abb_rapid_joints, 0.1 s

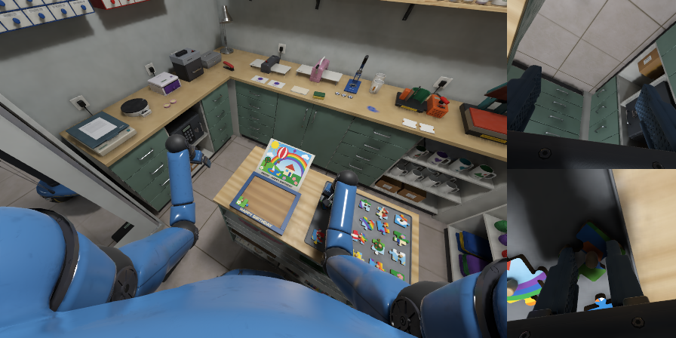R joints 15 14 87 0 -101 17, 506 -332 28, 0 0 -100, 54 84 0, 30. L joints 14 20 102 5 -102 -14, 590 324 168, 35 -1 -94, 3 100 0, 94. Torso joints 765. Base. Camera 104 7 822, 59 6 -81, 9 -100 0
T_ROB_R: MoveAbsJ [15.2,14.0,87.3,0.0,-101.5,17.3], vmax, fine, tool0;
T_ROB_R: g_MoveTo 30.3;
T_ROB_L: MoveAbsJ [14.3,19.9,102.2,5.4,-102.5,-13.9], vmax, fine, tool0;
T_ROB_L: g_MoveTo 94.0;
Set_torso [765.0];
Set_base [0.0,0.0,0.0];

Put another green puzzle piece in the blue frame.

T_ROB_R: g_MoveTo 0.3;
